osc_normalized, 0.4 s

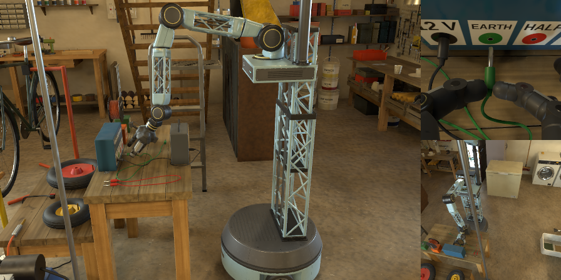R 781 134 50, 60 -7 -80, -7 -100 4, 6, tips 0 -17 159, 30 90 178, 0 12 161, -30 89 178. Base. Camera 488 2017 833, -6 -93 -36, -100 7 -2

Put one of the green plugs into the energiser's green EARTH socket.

[0.045, -0.008, -0.008, 0.019, 0.007, 0.051, 1.00, 0.000, 0.000, 0.000, 0.000, 0.021, -0.008, 0.000, 0.000, 0.000, 0.000, 0.032, -0.009, 0.000, 0.000, 0.000]
